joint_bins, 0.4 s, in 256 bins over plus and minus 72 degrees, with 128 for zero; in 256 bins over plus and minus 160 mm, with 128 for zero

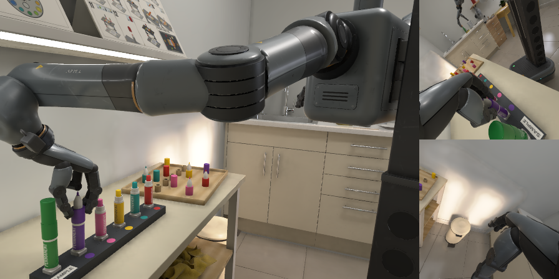R joints 48 147 -79 130 -48 22 159, 380 -424 282, 0 -1 -100, 100 -1 0, 96, tips 17 -13 122, 29 106 123, 6 107 125, -18 107 121. L joints -17 70 20 76 107 -99 -104, 319 609 115, 0 0 -100, -16 99 0, 16, tips 17 -31 123, 25 -65 124, 6 -63 124, -13 -42 57. Torso joints 685. Base. Camera -230 813 358, 69 -70 -18, -71 -71 4

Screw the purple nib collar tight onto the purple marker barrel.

128 128 127 128 128 128 128 255 128 128 128 128 128 128 128 128 128 128 128 128 112 123 142 140 130 146 154 55 128 139 131 128 121 130 128 121 130 128 128 128 129 128 128 128
